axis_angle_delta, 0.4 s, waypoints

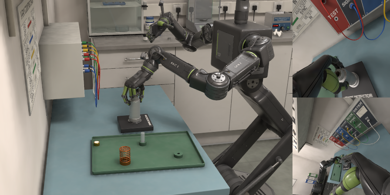R 354 -203 1145, -1 100 -6, 96 -1 -27, 96, tips 15 -12 123, 21 106 124, 4 106 125, -13 107 122, -28 104 102. L 588 129 917, 0 2 -100, -99 -15 0, 39, tips 16 -18 125, 24 -71 126, 6 -73 125, -10 -40 64, -21 -39 58. Base. Camera 987 1615 1519, -27 -89 -36, -96 29 0

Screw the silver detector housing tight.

right position: 0.0 0.0 0.0; rotation: -0.88 -0.43 -0.19 0.1
left position: 0.0 0.1 0.0; rotation: -0.01 0.01 -1.00 47.3; gripper: 2.4; thumb: 0.1 -3.3 -1.0; index: -0.2 1.7 -0.5; middle: 0.0 1.6 -0.6; ring: 0.0 0.0 -0.4; little: 0.0 0.0 -0.3
base: 0.0 0.0 0.0
